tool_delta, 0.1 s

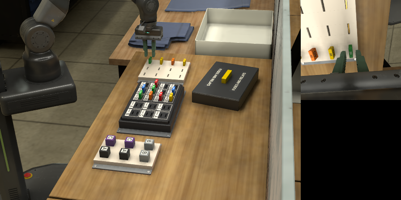R -38 900 1967, 0 100 -1, -97 0 23, 22. Base. Camera 963, -2 50 87, 100 4 0

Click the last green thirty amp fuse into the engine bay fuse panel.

R498500522500499500500
